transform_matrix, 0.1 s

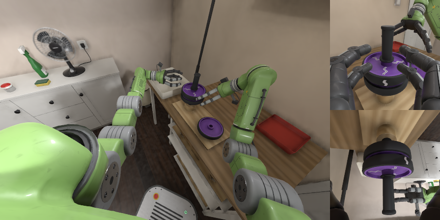R 669 -22 211, 31 56 -77, -87 49 0, 126, tips 18 -100 128, 18 101 130, -18 101 130, -18 -101 130. L 704 177 250, 19 -98 0, -98 -19 0, 46, tips 18 31 147, 18 -31 146, -18 -31 146, -18 31 146. Base. Camera 108 31 636, 61 25 -75, 38 -92 0
right matrix: -0.377 -0.874 0.308 0.669 -0.673 0.487 0.557 -0.022 -0.636 0.003 -0.772 0.211; gripper: 0.126; thumb: 0.018 -0.100 0.128; index: 0.018 0.101 0.130; middle: -0.018 0.101 0.130; ring: -0.018 -0.101 0.130
left matrix: -0.002 -0.981 0.194 0.704 0.002 -0.194 -0.981 0.177 1.000 -0.002 0.003 0.250; gripper: 0.046; thumb: 0.018 0.031 0.147; index: 0.018 -0.031 0.146; middle: -0.018 -0.031 0.146; ring: -0.018 0.031 0.146
base: 0.000 0.000 0.000

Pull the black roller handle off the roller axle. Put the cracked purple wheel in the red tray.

right matrix: -0.392 -0.874 0.288 0.682 -0.709 0.486 0.511 0.009 -0.587 -0.004 -0.810 0.195; thumb: 0.018 -0.097 0.130; index: 0.018 0.098 0.132; middle: -0.018 0.098 0.132; ring: -0.018 -0.098 0.132
left matrix: -0.001 -0.981 0.194 0.707 0.003 -0.194 -0.981 0.141 1.000 -0.001 0.003 0.252; index: 0.018 -0.031 0.147; middle: -0.018 -0.031 0.147; ring: -0.018 0.031 0.147
